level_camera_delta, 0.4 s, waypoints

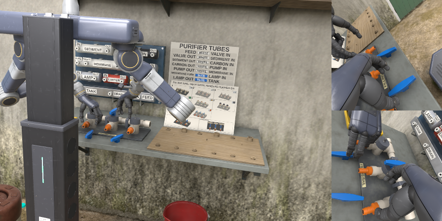R -182 445 1534, 1 100 1, -66 0 75, 65, tips 15 7 124, 24 86 125, 6 87 126, -10 41 66, -22 40 59. L -359 488 1514, 0 100 1, -98 0 21, 65, tips 16 -7 125, 24 -86 126, 6 -87 126, -10 -41 66, -22 -39 59. Base. Camera 582, 2 26 97, 100 -7 0

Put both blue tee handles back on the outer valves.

R473526456499436500499t500500500i500500500m500500500r500500500l500500500 L500503500499500500499t500500500i500499500m500499500r500500500l500500500 B500500500
